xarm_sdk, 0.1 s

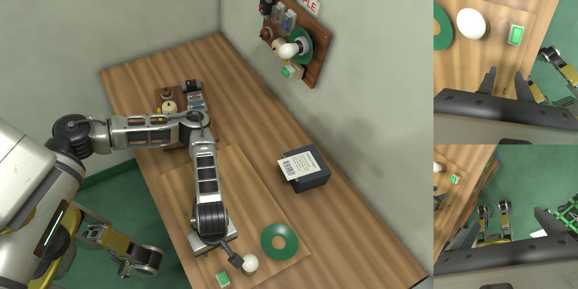R 352 -197 331, 0 0 -100, 0 -100 0, 110. L 426 88 99, -1 1 -100, -79 -62 0, 38. Base. Camera 499 -152 933, -13 55 -82, 98 22 -1
right.set_servo_cartesian([352.3, -196.5, 331.1, 180.0, 0.0, 0.0])
right.set_gripper_position(850)
left.set_servo_cartesian([426.5, 88.1, 99.1, 179.9, 0.5, -52.0])
left.set_gripper_position(290)
base.move(0.0, 0.0, 0.0)

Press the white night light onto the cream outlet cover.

right.set_servo_cartesian([352.3, -196.5, 331.0, 180.0, 0.0, 0.0])
left.set_servo_cartesian([451.0, 51.7, 98.1, 179.7, 0.0, -51.0])
base.move(-0.3, 0.0, 0.0)
